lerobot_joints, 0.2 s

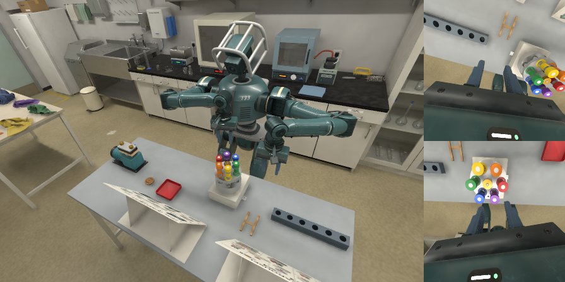R joints 106 5 -79 94 -73 101 -104, 357 58 344, 1 0 -100, 27 -96 1, 41. L joints 109 61 -91 107 -77 103 -128, 420 293 315, 0 1 -100, 8 -100 -1, 41. Torso joints 384. Base. Camera 1011 416 943, -65 -43 -63, -49 87 -8
{"right_j1.pos": 106.3, "right_j2.pos": 4.8, "right_j3.pos": -78.9, "right_j4.pos": 93.9, "right_j5.pos": -73.4, "right_j6.pos": 101.0, "right_j7.pos": -103.6, "right_grip.pos": 38, "left_j1.pos": 109.1, "left_j2.pos": 61.5, "left_j3.pos": -90.7, "left_j4.pos": 107.0, "left_j5.pos": -76.6, "left_j6.pos": 102.8, "left_j7.pos": -128.2, "left_grip.pos": 37, "t1.pos": 383.8, "forward.pos": 0.0, "left.pos": 0.0, "turn_left.pos": 0.0}

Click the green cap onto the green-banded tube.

{"done": true}
